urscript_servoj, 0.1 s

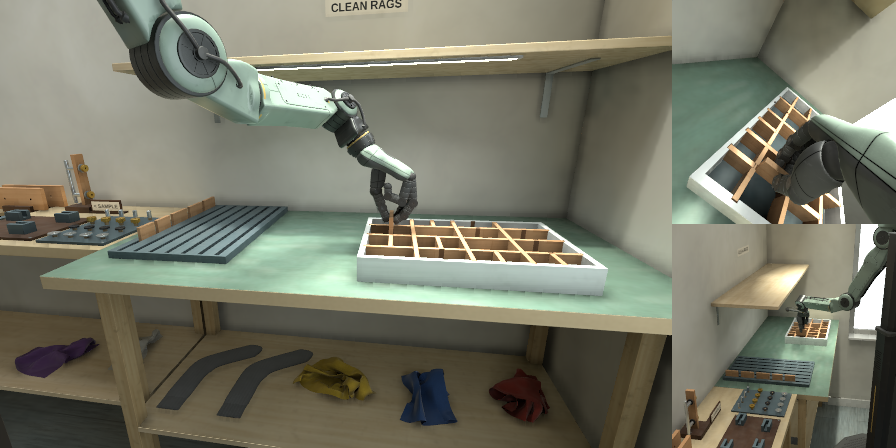R joints -29 23 63 -34 -68 65, 656 211 87, -1 -2 -100, 88 -48 0, 4, tips 20 44 148, 31 68 150, 8 67 150, -14 46 71. Torso joints 827. Base. Camera 255 -464 295, 35 89 -28, 93 -37 -2
servoj([-0.5093, 0.3933, 1.1013, -0.5915, -1.1953, 1.1423])
rq_move(246)
set_thumb([0.020, 0.044, 0.148])
set_index([0.031, 0.068, 0.150])
set_middle([0.008, 0.067, 0.150])
set_ring([-0.014, 0.046, 0.071])
set_torso([0.827])
set_base([0.000, 0.000, 0.0000])

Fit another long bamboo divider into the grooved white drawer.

servoj([-0.5058, 0.3907, 1.0927, -0.5887, -1.1786, 1.1491])
rq_move(255)
set_thumb([0.021, 0.058, 0.144])
set_index([0.030, 0.062, 0.148])
set_middle([0.007, 0.059, 0.146])
set_ring([-0.014, 0.045, 0.071])
set_base([0.000, 0.000, -0.0002])
